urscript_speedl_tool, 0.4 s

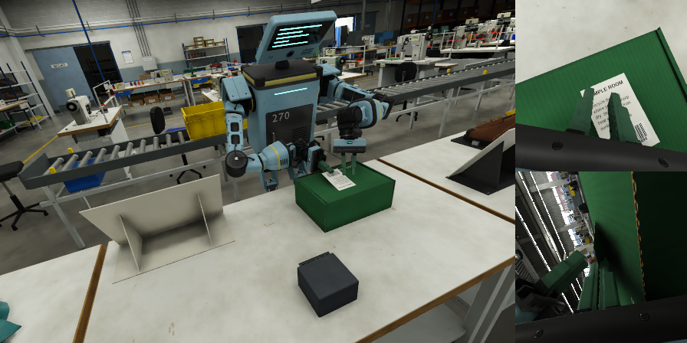R 237 490 876, 44 19 -88, -6 98 18, 0. L 286 461 805, -13 87 -48, -97 0 25, 20. Base. Camera 636, -5 46 89, 99 12 0

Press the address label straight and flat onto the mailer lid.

speedl(in_tool([0.001, 0.012, -0.003, 0.00, 0.00, 0.00]), a=5) # right
rq_move(254) # right
speedl(in_tool([-0.018, 0.025, 0.071, 0.00, 0.00, 0.00]), a=5) # left
rq_move(210) # left
set_base([0.000, 0.000, 0.000])
